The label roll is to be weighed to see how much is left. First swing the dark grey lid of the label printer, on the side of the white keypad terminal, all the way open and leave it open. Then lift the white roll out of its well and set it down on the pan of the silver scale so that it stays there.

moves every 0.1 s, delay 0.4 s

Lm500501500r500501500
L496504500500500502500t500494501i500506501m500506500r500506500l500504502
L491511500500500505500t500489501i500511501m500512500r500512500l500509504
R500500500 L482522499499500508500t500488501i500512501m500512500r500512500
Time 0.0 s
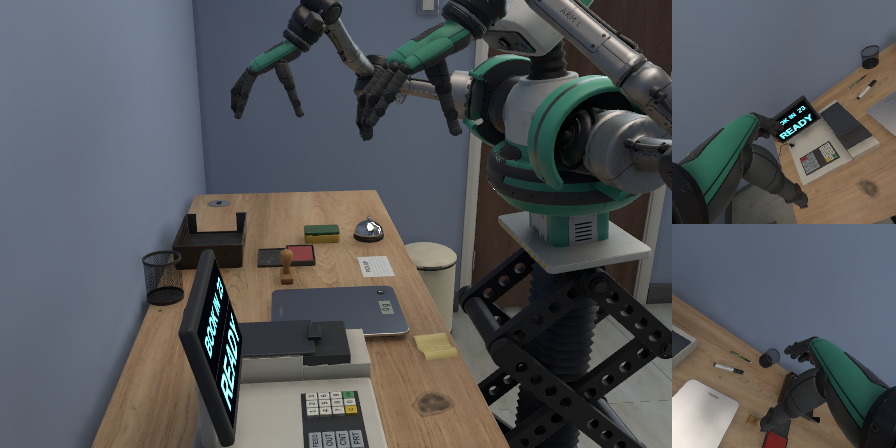C520 R471550563501600501400501494096t515488623i521606624m504606625r487607622l472604602e529542632 L524537458501600499600499506096t515512623i521394624m504394625r487393622l472396602e602539417

L473531498499500512500t500488500i500512500m500512500r500512500l500504502
L467538498499500516500t500488500i500511500m500512500r500512500l501506503
L464542498499500517500t500488500i500510500m500512500r500512500l501511503
L463543498498500518500t500488500i500511500m500512500r500512500l500515502
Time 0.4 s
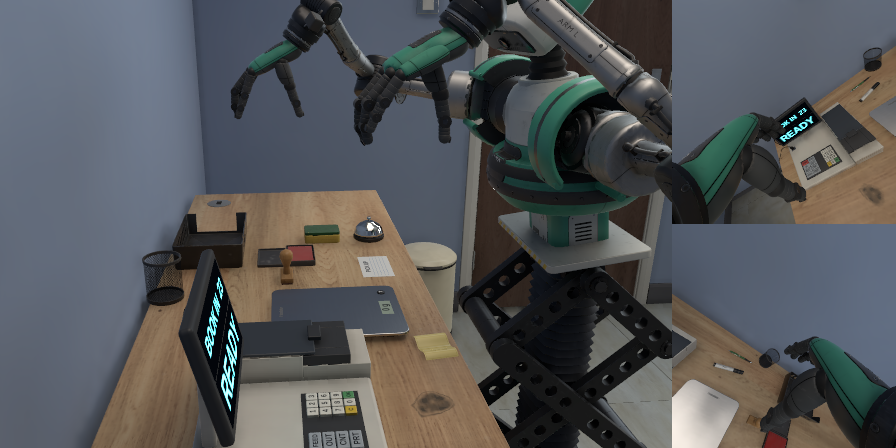C520 R471550563501600501400501494096t515488623i521606624m504606625r487607622l472604602e529542632 L520542458495600499600505507081t515501624i521406626m504405625r488405622l472404606e601545417

L463543497498500518500t500489500i500512500m500512500r500511500l500513500
L464544499498500518500t500492500i500505500m500505500r500505500l500509500
L465546501499500518500t500498500i500504500m500504500r500504500l500505500
L470548506499500518500t500498500e516543523
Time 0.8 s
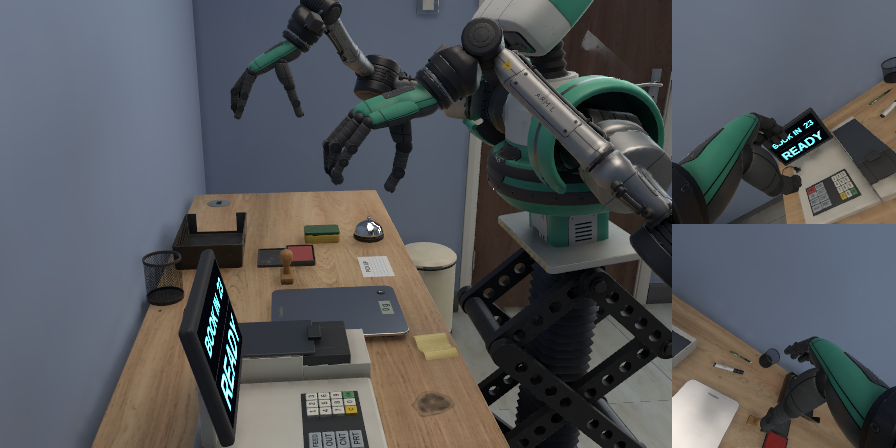C520 R470550563501600501400501494096t515488623i521606624m504606625r487607622l472604602e529542632 L505558457473596498596527506052t515487624i521420626m504420625r488420622l473416609e598568419

L476551512499499518500t500495499i500506499m500503499e518543528
L485551521498499516500t500498500i500501500m500501500e519545535
L494549529499500514500e520547544
L504546535499500511500m500499500e524544550
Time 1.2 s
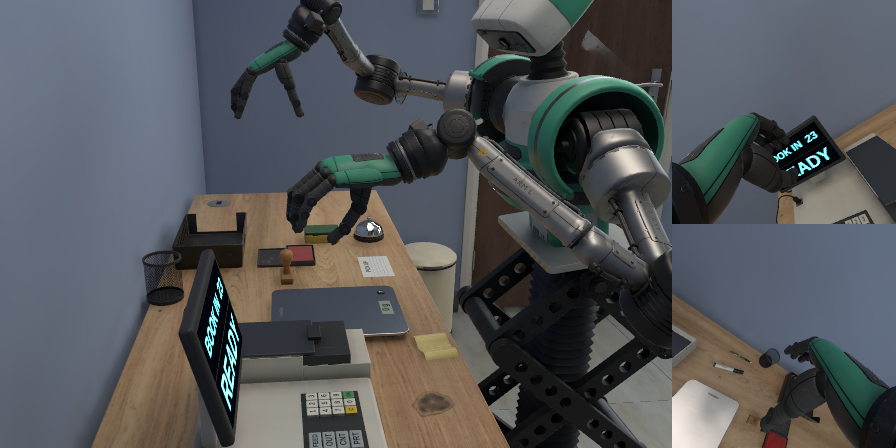C520 R470550563501600501400501494096t515488623i521606624m504606625r487607622l472604602e529542632 L490577458451587497587549505037t515480625i521427626m504428625r488427622l472425609e603587427

L511543539499500509500e528538554
L515538541499500508500e531530556
L517536541500500506500
L517533537500499505500
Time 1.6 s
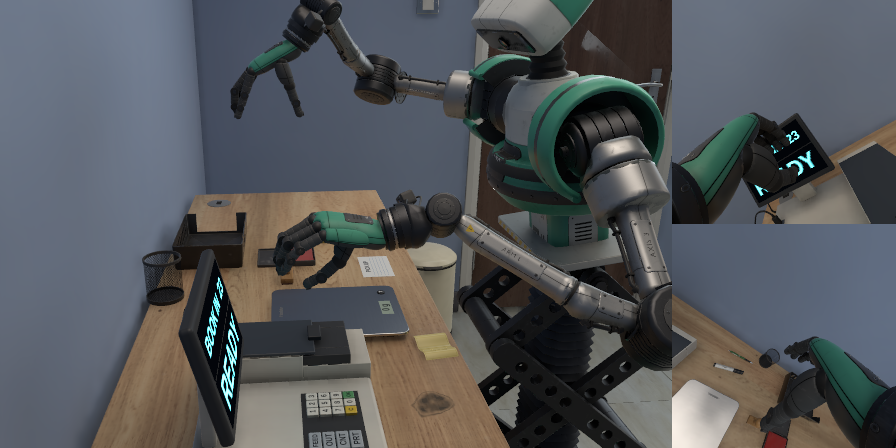C520 R470550563501600501400501494096t515488623i521606624m504606625r487607622l472604602e529542632 L487597468435576496576565505034t515478624i521429626m504429625r488428622l472425609e612605443

L515528531499499504500
L511521524499500503500
L507515516500500502500e512500524
L504509509e506499510
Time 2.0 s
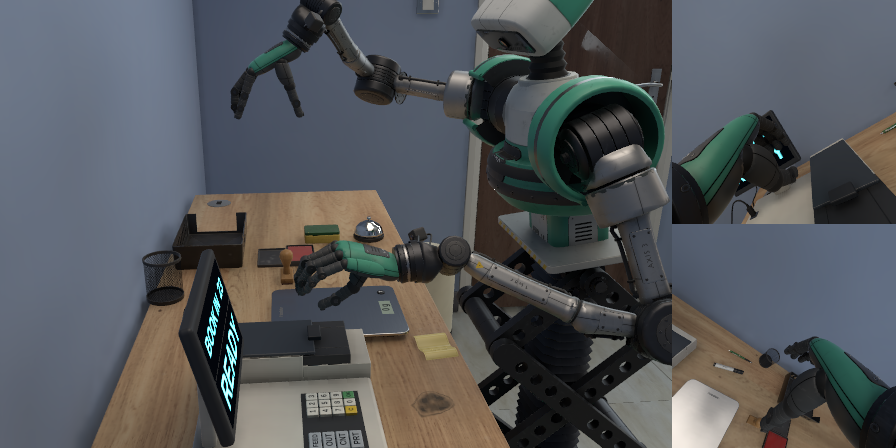C520 R470550563501600501400501494096t515488623i521606624m504606625r487607622l472604602e529542632 L495612485428570496569572504035t515478624i521428626m504428625r488428622l472425609e625615466

Le503499501
hold
L500500500
hold
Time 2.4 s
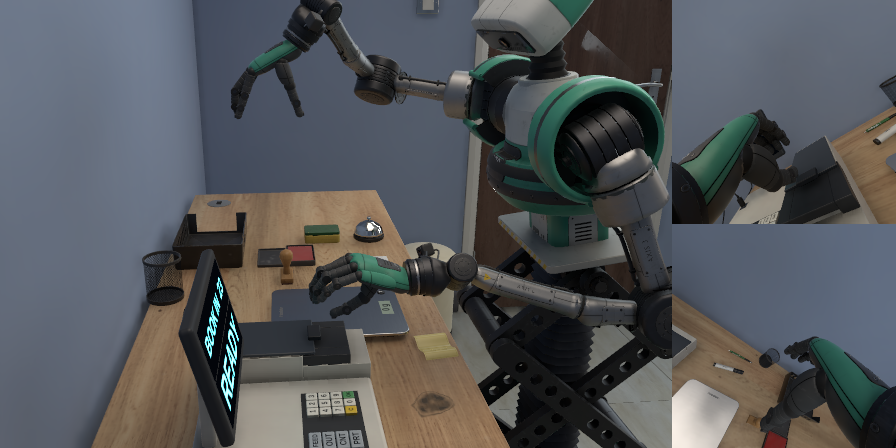C520 R470550563501600501400501494096t515488623i521606624m504606625r487607622l472604602e529542632 L499619492426567495567574504035t515478624i521428626m504428625r488428622l472425609e632615478

L500500500
hold
Le499499490
Le497497478
Le495495469
Le493493465
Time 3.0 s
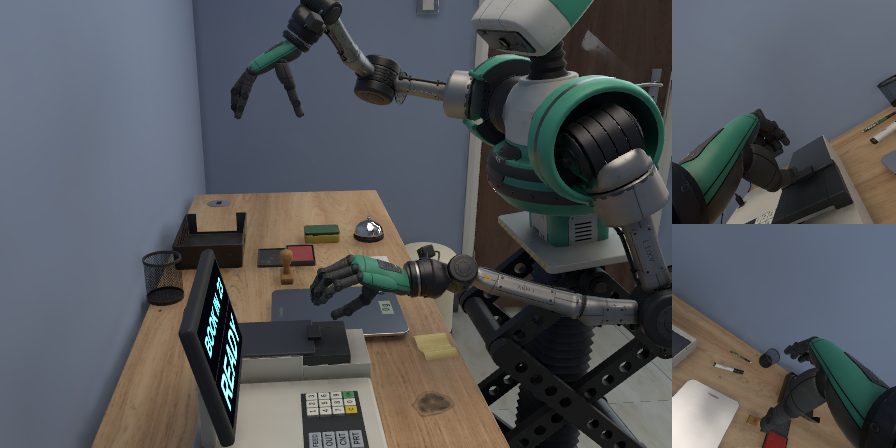C520 R470550563501600501400501494096t515488623i521606624m504606625r487607622l472604602e529542632 L499619493426567496567574504035t515478624i521428626m504428625r488428622l472425609e632615478

Le490491462
L500500501e487489460
Le485486459
Le482484459
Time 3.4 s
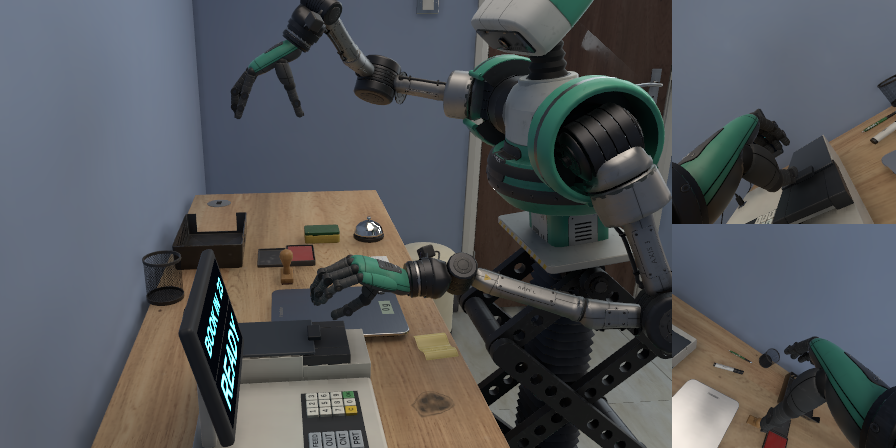C520 R470550563501600501400501494096t515488623i521606624m504606625r487607622l472604602e529542632 L499619492426567495567574504035t515478624i521428626m504428625r488428622l472425609e629613467

L500500501e479482460
L500503500500500502500e483484469
L500512500499500508500e498496493
L500521501499500512500e508508514
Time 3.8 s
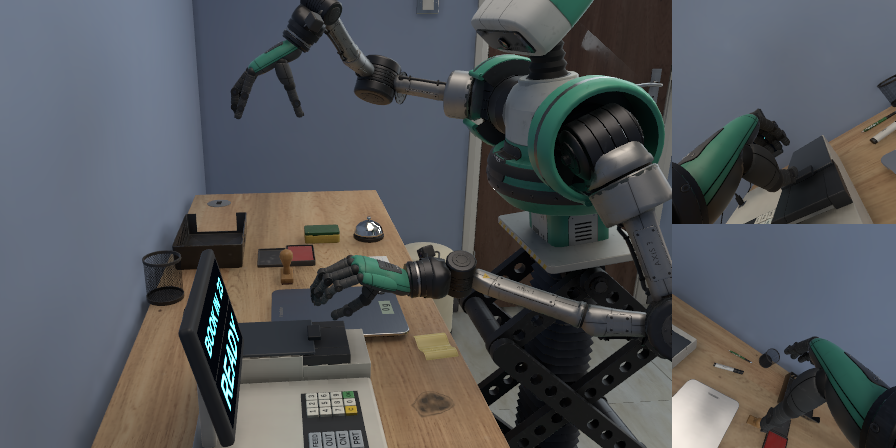C520 R470550563501600501400501494096t515488623i521606624m504606625r487607622l472604602e529542632 L499619492426567495567574504035t515478624i521428626m504428625r488428622l472425609e623608451

L498520503499500513500
L494513502499500512500
L490506500499500509500
L490503499499501507500
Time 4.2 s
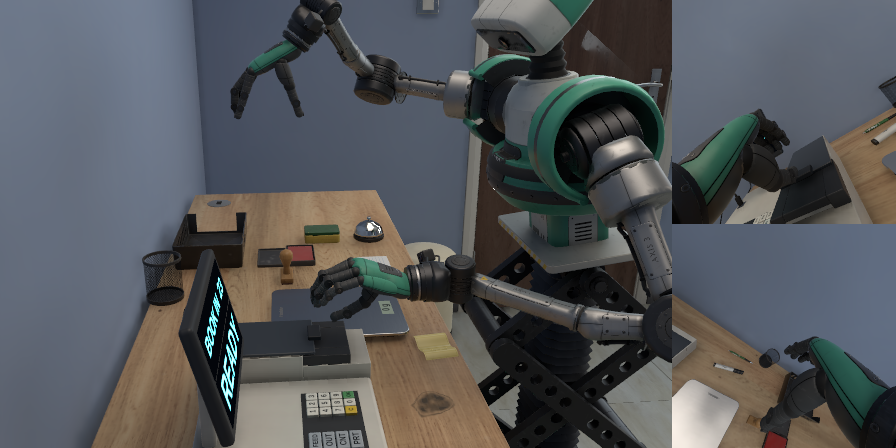C520 R470550563501600501400501494096t515488623i521606624m504606625r487607622l472604602e529542632 L498622492422562495562579504035t515478624i521428626m504428625r488428622l472425609e620606447

L494498499499500506500
L499496499499500507500t500501500
L499495500500500508500
L500494500500500509500t500497500
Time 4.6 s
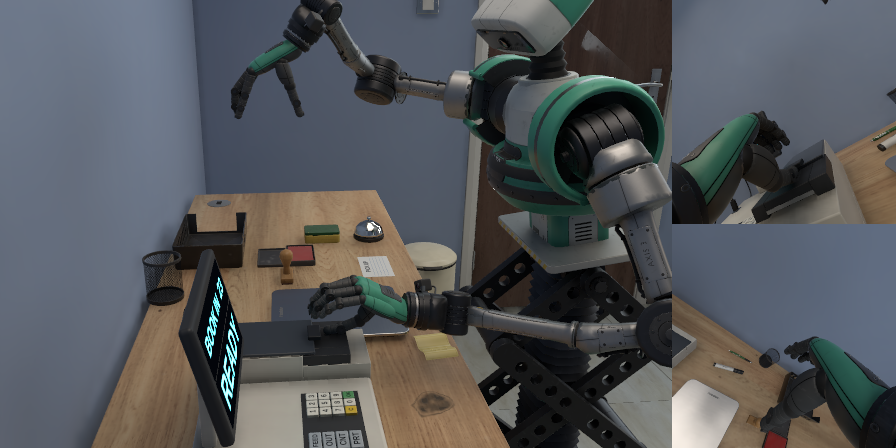C520 R471550563501600501400501494096t515488623i521606624m504606625r487607622l472604602e529542632 L495627493413550495549587503034t515478624i521428626m504428625r488428622l472425609e618609450

L500493500499499509500
L500492499499499508500t501493499
L499487499499500506500t501491499
L498481499500500504500t501490499
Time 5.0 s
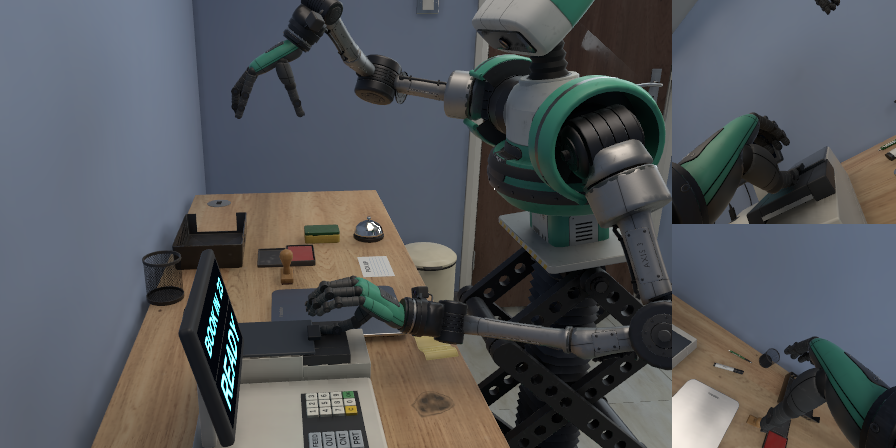C520 R471550563501600501400501494096t515488623i521606624m504606625r487607622l472604602e529542632 L495625493409541495541591502039t514483625i521428626m504428625r488428622l472425609e616609450

L495472498t501491499
L489466498
L481459497500500498500
L474457496500500495500e485507505
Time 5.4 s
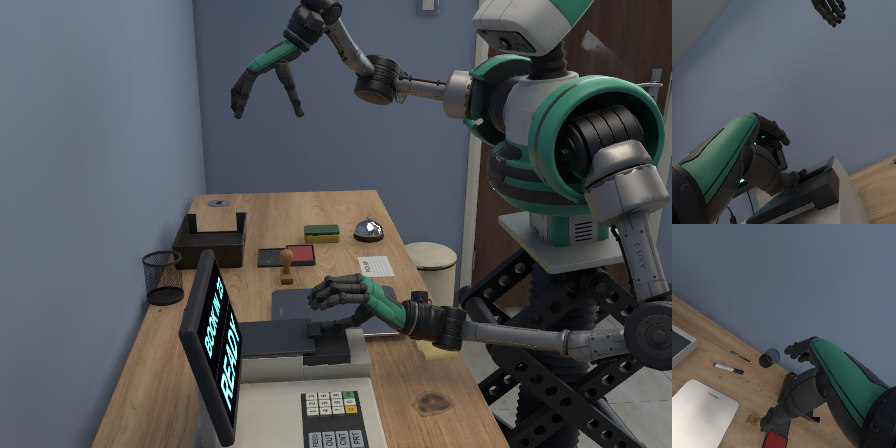C520 R471550563501600501400501494096t515488623i521606624m504606625r487607622l472604602e529542632 L496621493405532495532595502036t515479624i521428626m504428625r488428622l472425609e615609449

L466458495500500491500t500503501e473508504
L460461496501500488500t499505501e458503497
L454466497501501485500t499507502e444495490
L451471499501502483500t499505501e435485485
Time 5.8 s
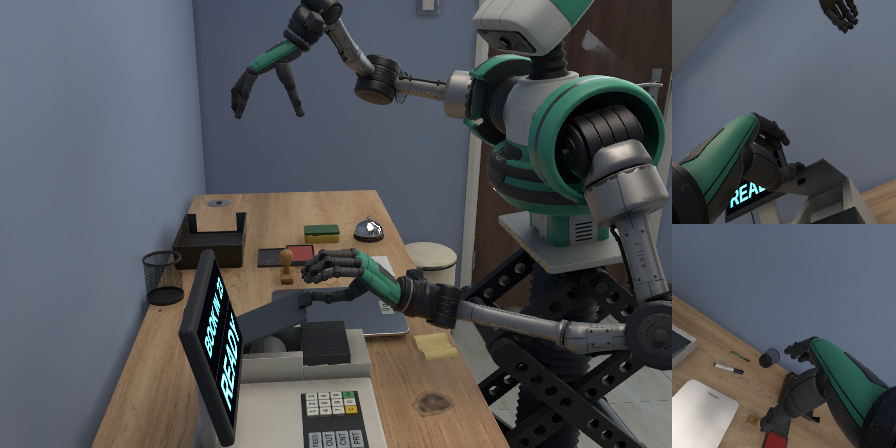C520 R471550563501600501400501494096t515488623i521606624m504606625r487607622l472604602e529542632 L490607493406534495533594502028t516472623i521428626m504428625r488428622l472425609e613610450

L450478499501502482500e433478486
L450484498501501482500t500503500e436475491
L452490497501500483500e444476498
L456495497501500485500t501500500e452478503
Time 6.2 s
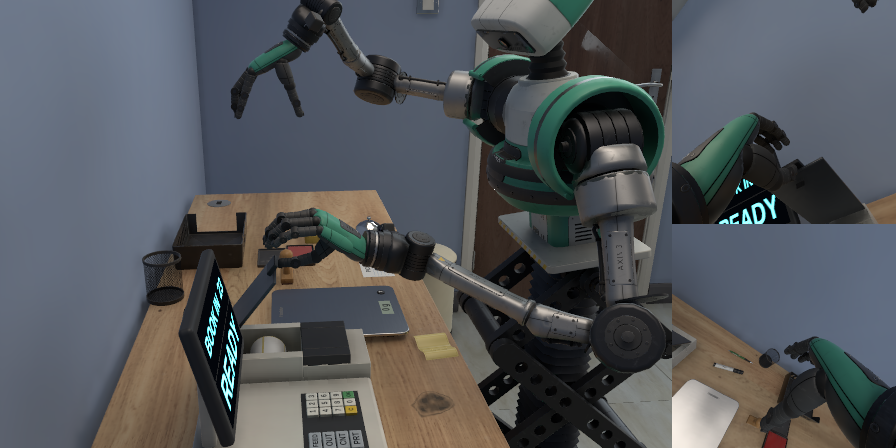C520 R470550563501600501400501494096t515488623i521606624m504606625r487607622l472604602e529542632 L476594491412547495547588503033t515476624i521428626m504428625r488428622l472425609e599610449

L463499497501500487500t500499500
L470501497501501489500
L478502498501500492500
L484502498500500495500
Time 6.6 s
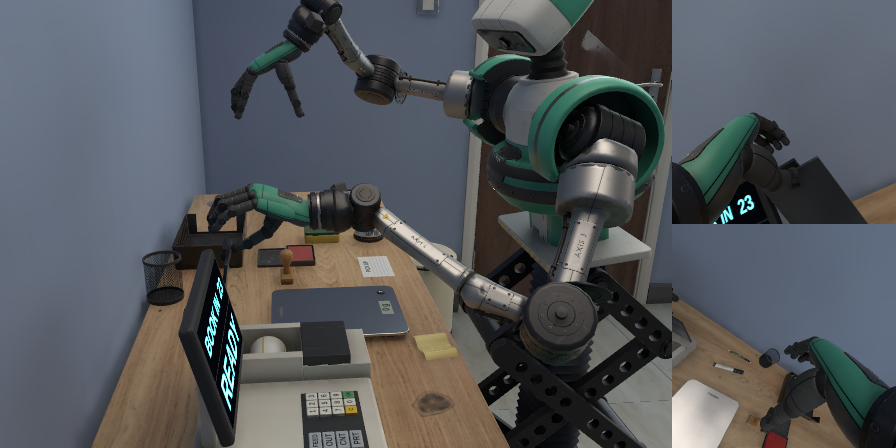C520 R470550563501600501400501494096t515488623i521606624m504606625r487607622l472604602e529542632 L453588491427569496568573504037t515480625i521428626m504428625r488428622l472425609e568599448

L491502499500500496500
L495501499
hold
hold
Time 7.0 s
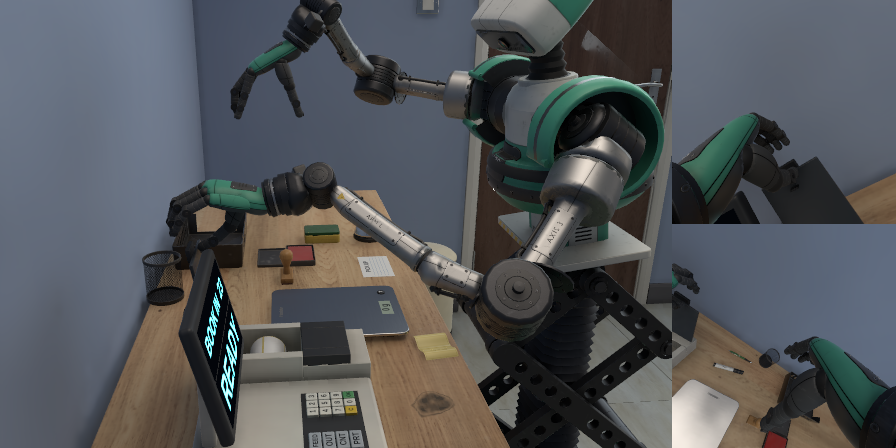C520 R470550563501600501400501494096t515488623i521606624m504606625r487607622l472604602e529542632 L442588490437578497578563505036t515479625i521428626m504428625r488428622l472425609e558594451

hold
L502500500500500499500
L511500501500500496500t500501500i500499500m500499501r500499500l500499500
L523501503500500493500t500502500i500497500m500498501r500497500l500498500
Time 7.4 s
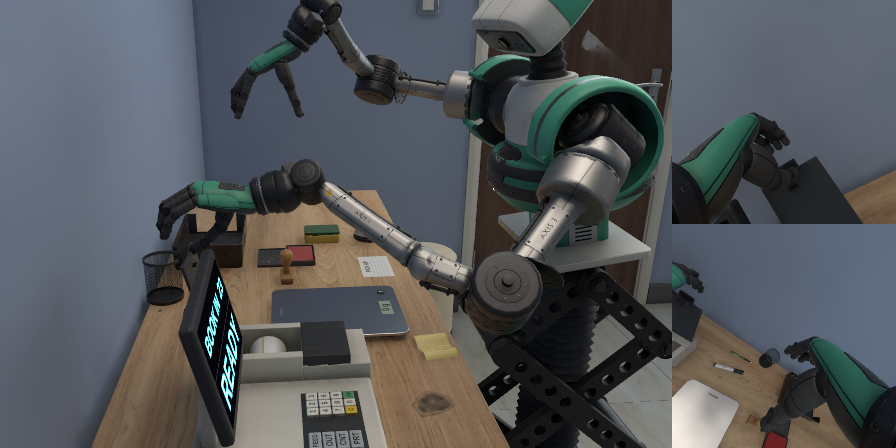C520 R470550563501600501400501494096t515488623i521606624m504606625r487607622l472604602e529542632 L440589490440580497579561504035t515479625i521428626m504428625r488428622l472425609e557593451

L536502504499500490500t500503500m500497500r500497500l500497500
L544505505499500487500t500501500m500499500l500499500e513497485
L545513506498499485500t500503500i500497500m500497500r500497500l500497500e512497487
L540523506498499483500t500502500i500498500m500498500r500498500l500498500
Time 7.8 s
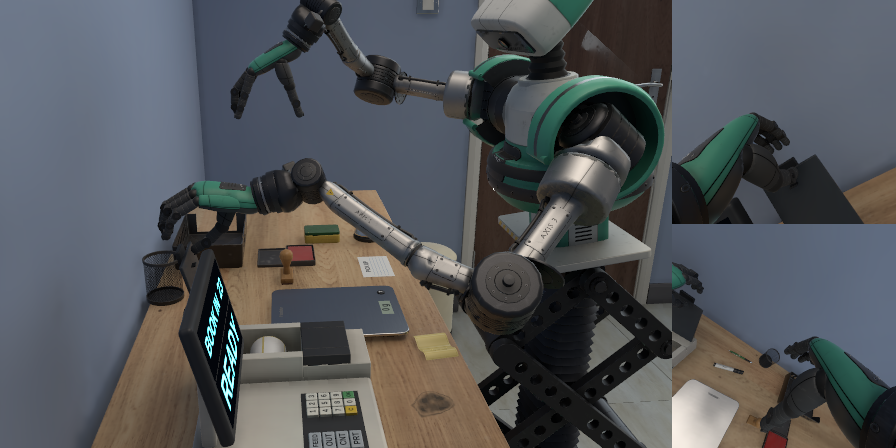C520 R470550563501600501400501494096t515488623i521606624m504606625r487607622l472604602e529542632 L442589490441581497581559504036t515479625i521428626m504428625r488428622l472425609e558593451

L530534506498499483500t500505500i500496500m500495500r500496500l500495500
L521542505497499484500t500501500i500499500m500499500r500499500l500499500
L515547504497499485500t500505500i500496500m500496500r500496500l500496500
L512547504497499485500t500502500i500498500m500499500r500498500l500499500
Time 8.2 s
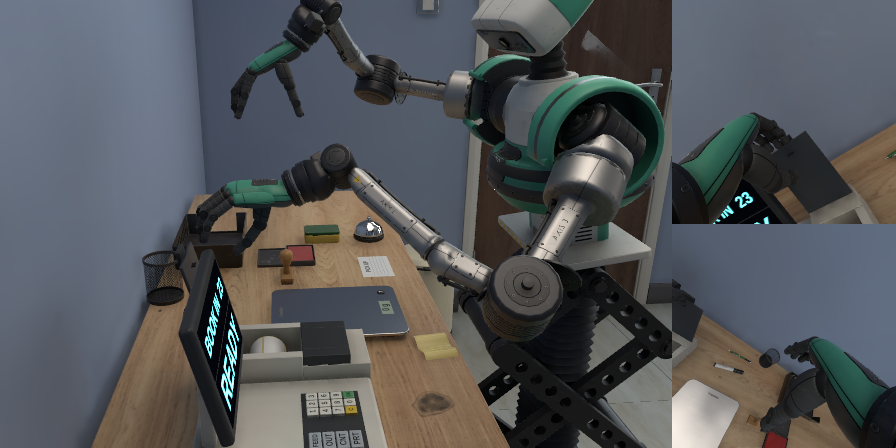C520 R471550563501600501400501494096t515488623i521606624m504606625r487607622l472604602e529542632 L461593491457590494590543504043t515482625i521424626m504424626r488423622l472422609e563593445

L510543503497499487500t501504500i500496500m500496500r500496500l500496500
L508536504498499490500t501502500i500498500m500498500r500498500l500498500
L506525502498499493500t500503500i500497500m500497500r500497500l500497500
L504515502499500495500
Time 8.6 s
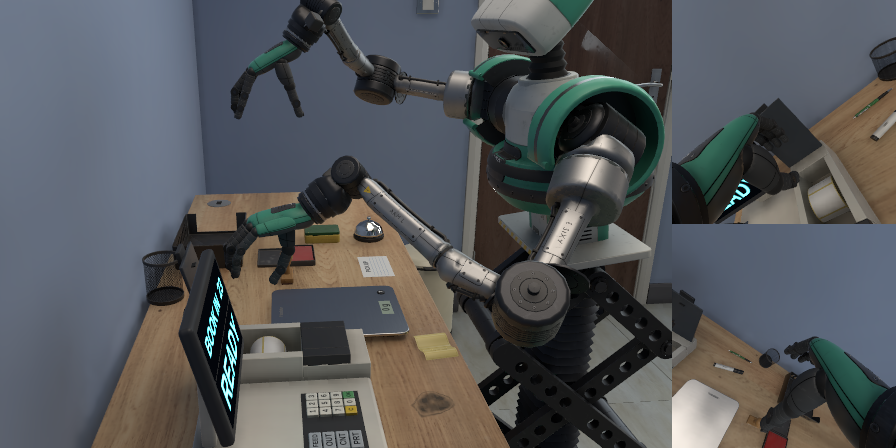C520 R470550563501600501400501494096t515488623i521606624m504606625r487607622l472604602e529542632 L470610493477597490597523504050t514486625i521421626m504420626r487420622l472418609e565596446

L501507500
L500503500500500499500
hold
hold
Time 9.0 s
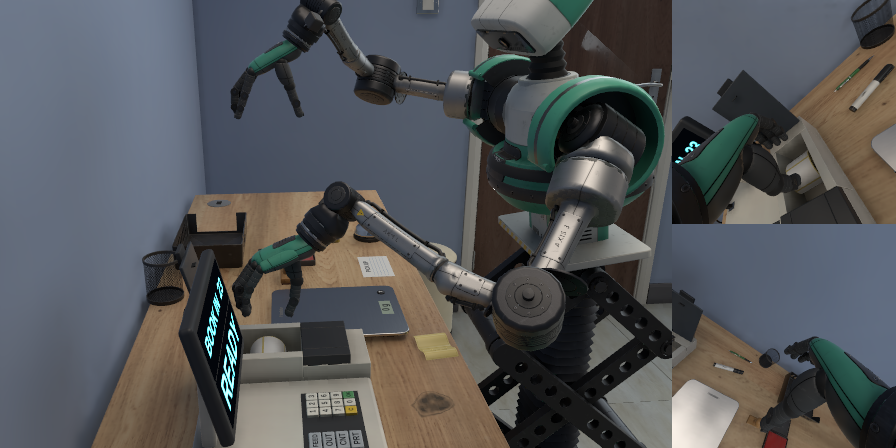C520 R470550563501600501400501494096t515488623i521606624m504606625r487607622l472604602e529542632 L474624494491599486599510505057t515489625i521417626m504417626r487417622l472414609e565598449

hold
L499505496500499500500
L498512493500498500500e503499496
L499520494
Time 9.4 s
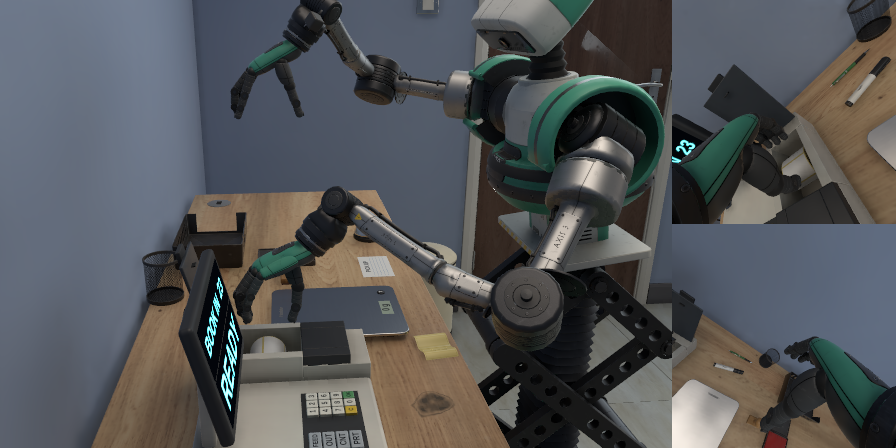C520 R470550563501600501400501494096t515488623i521606624m504606625r487607622l472604602e529542632 L474625494492599486600509504058t515490625i521417626m504417626r487416622l472414609e565598449

L499523498
L500526500
L500525500
L500522500
L500518501
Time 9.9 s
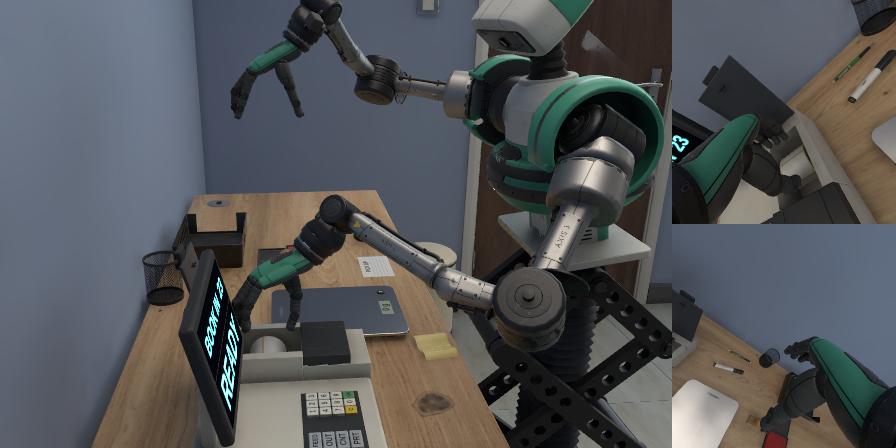C520 R470550563501600501400501494096t515488623i521606624m504606625r487607622l472604602e529542632 L474631492493599486599508506058t515490625i521417626m504417626r487416622l472414609e567599448

L500513501
L500508500
L501504500
hold
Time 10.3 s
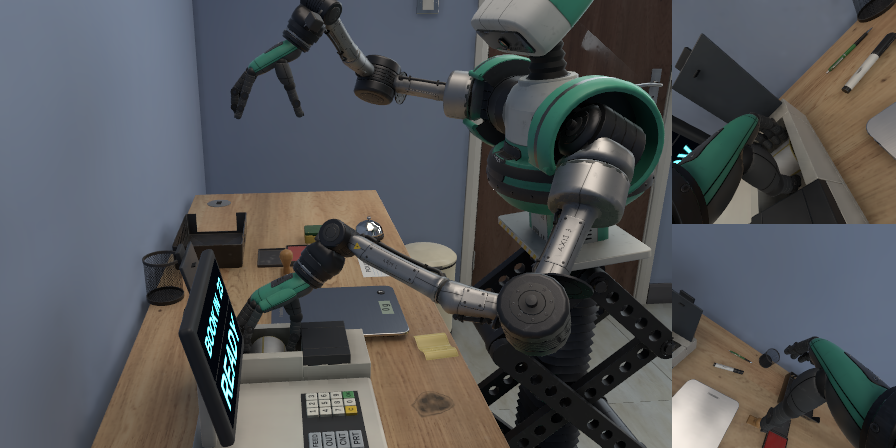C520 R470550563501600501400501494096t515488623i521606624m504606625r487607622l472604602e529542632 L473639492493599486599508506058t515490625i521417626m504417626r487416622l472414609e568601449

Lt501499499i500502499m500501499
Lt501493499i500503499m500503499r500505500l501505500
Lt501485498i500507499m500504499
Lt501479497i500510500m500506499r500503500
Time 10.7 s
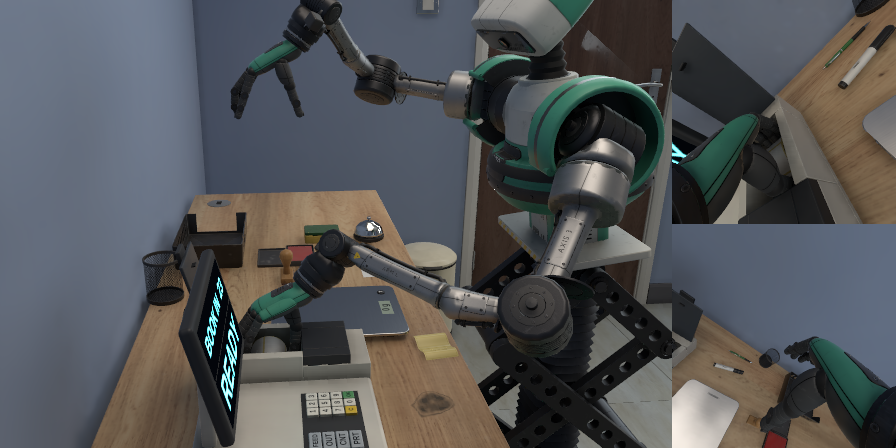C520 R471550563501600501400501494096t515488623i521606624m504606625r487607622l472604602e529542632 L473643492492599486599509506060t515490625i521416626m504416626r487416622l472414609e569602450

hold
Lt501479497i499512500m500508499l500502500
hold
hold
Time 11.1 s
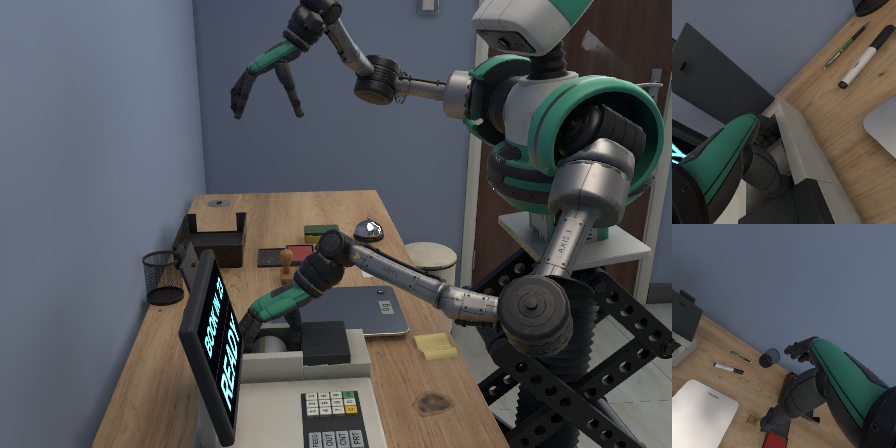C520 R470550563501600501400501494096t515488623i521606624m504606625r487607622l472604602e529542632 L473643492493599486599508506057t515489624i521416625m504416625r487417622l473419609e569602450

L501494499
L501484499
L501469500
L501458500
L501452500
L502452502501500501500t499479497i500512499m501508499e489488495
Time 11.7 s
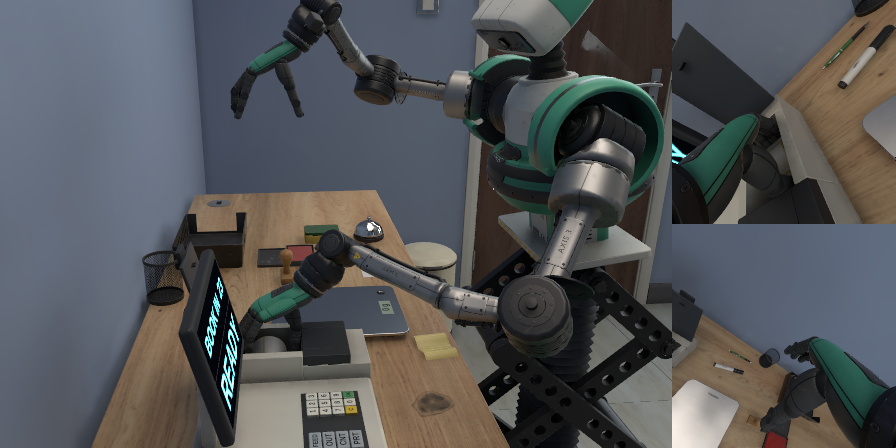C520 R470550563501600501400501494096t515488623i521606624m504606625r487607622l472604602e529542632 L473642492493599486600508506056t516488624i521417626m503416625r487417622l473421609e569601449

L506460509507499502500e494492496
L509471516513497504500
L512484521517496505500
L513495524518495505500
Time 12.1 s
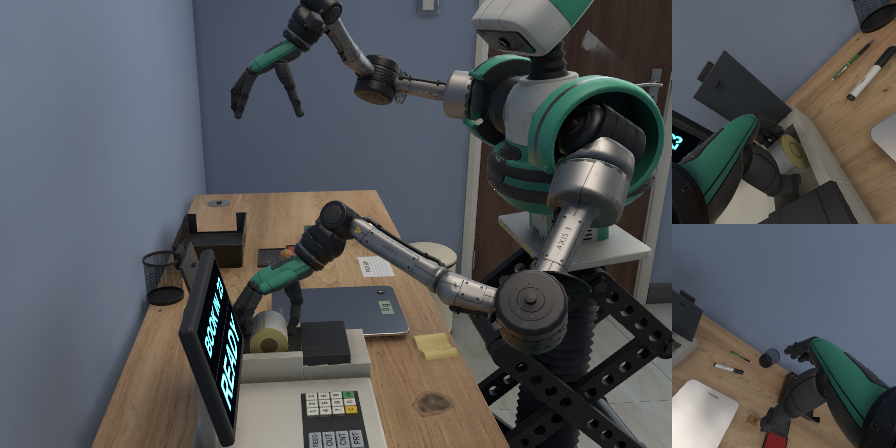C520 R471550563501600501400501494096t515488623i521606624m504606625r487607622l472604602e529542632 L474625492492599486599509506056t516488624i521417626m503416625r487417622l473421609e565597448

L513501525519495505500
L513503525519495506500
L513503525519495506500
L513503525519495506500
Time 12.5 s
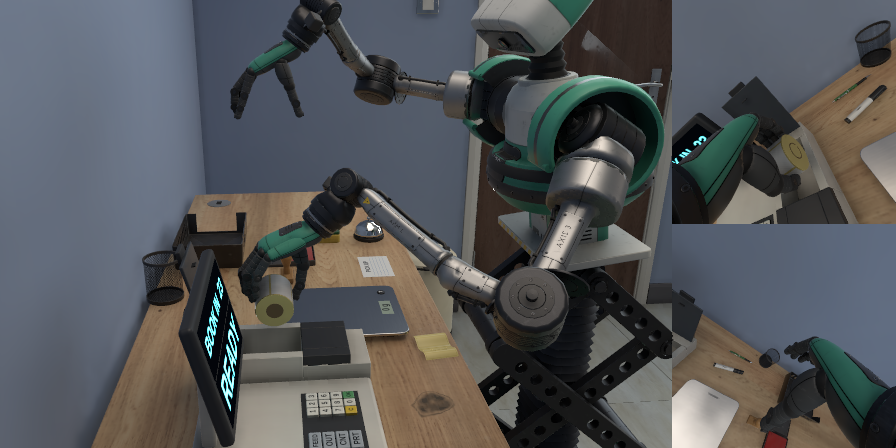C520 R470550563501600501400501494096t515488623i521606624m504606625r487607622l472604602e529542632 L476615498488599501599512511056t515488624i521417626m504416626r487417622l473421609e567598447

L513504525519495506500
L513505525519496507500
L513507525519496507500
L513508526519495506500
